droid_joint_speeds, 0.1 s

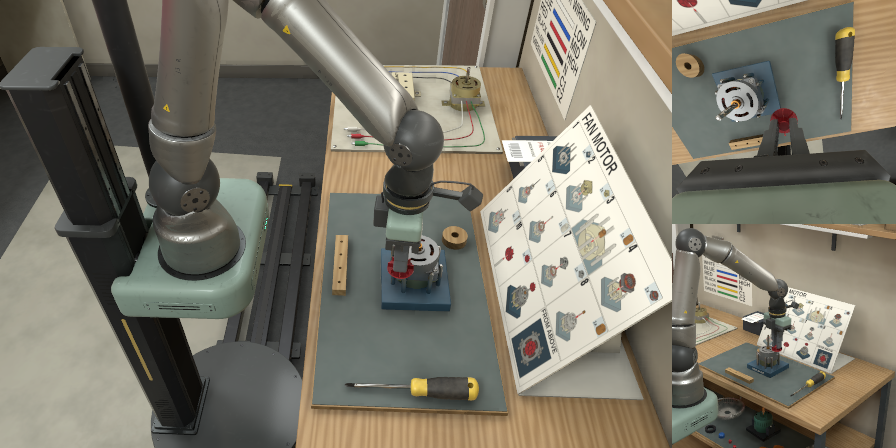R joints -32 11 -55 122 10 53 -23, 405 -126 158, -1 0 -100, -12 -99 0, 15. Torso joints 469. Base. Camera 342 -717 802, -5 72 -69, 100 5 -2

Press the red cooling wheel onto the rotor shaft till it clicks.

[-0.37, -0.14, 0.21, -0.29, -0.20, 0.31, 0.41, 1.00, 0.000, 0.000, 0.000, 0.00]
